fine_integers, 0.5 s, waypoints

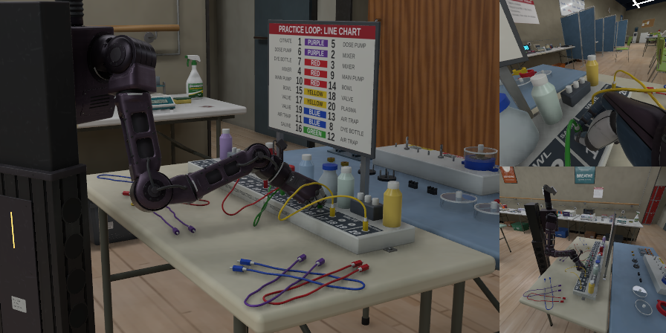R 333 -526 65, 69 -13 -71, -21 -98 -3, 0, tips 9 30 104, 14 47 105, 5 38 53, -8 36 47, -18 35 43. Base. Camera -1146 -1191 526, 84 49 -22, 50 -86 0
33320,-52589,6518,28397,-3230,11778,27,858,2986,10390,1352,4709,10510,549,3838,5277,-814,3620,4703,-1840,3475,4311,0,0,0

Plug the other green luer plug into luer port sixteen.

33314,-52489,5535,28422,-3249,11748,0,1595,5791,9046,1896,2031,9017,545,3786,5304,-824,3547,4765,-1815,3477,4312,1,3,5
